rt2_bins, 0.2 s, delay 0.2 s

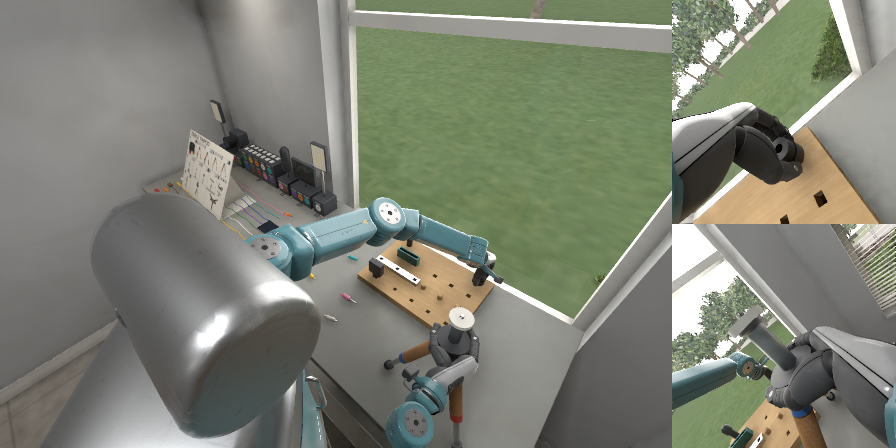R 421 228 233, 8 99 -9, 100 -9 -3, 34, tips 16 22 123, 24 74 124, 6 67 124. L 620 507 57, 0 0 -100, -70 -71 0, 30, tips 15 -23 124, 24 -67 126, 6 -68 125. Base. Camera 215 -142 863, -4 76 -65, 100 0 -6

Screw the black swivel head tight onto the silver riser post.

0 128 128 128 128 128 128 204 128 128 128 128 128 128 128 128 128 128 128 134 128 128 128 215 128 128 128 128 128 128 128 128 128 128 128 128
